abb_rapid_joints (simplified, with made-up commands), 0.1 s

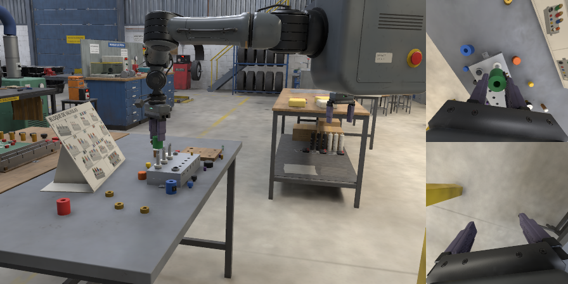R joints 101 43 -116 93 -71 7 139, 518 -289 205, 0 0 -100, 0 100 0, 94. L joints 93 68 -109 81 -75 4 41, 469 524 179, 0 0 -100, 89 45 0, 38. Torso joints 539. Base. Camera -891 730 485, 93 -29 -23, -29 -96 2
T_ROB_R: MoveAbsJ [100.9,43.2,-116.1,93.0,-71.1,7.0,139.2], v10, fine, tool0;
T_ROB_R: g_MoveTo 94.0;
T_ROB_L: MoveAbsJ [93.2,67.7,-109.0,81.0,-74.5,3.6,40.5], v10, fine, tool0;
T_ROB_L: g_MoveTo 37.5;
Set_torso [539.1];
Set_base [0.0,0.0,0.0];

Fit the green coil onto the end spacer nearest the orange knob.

T_ROB_L: MoveAbsJ [92.8,67.6,-109.0,80.9,-74.0,3.6,40.2], v40, fine, tool0;
T_ROB_L: g_MoveTo 31.6;
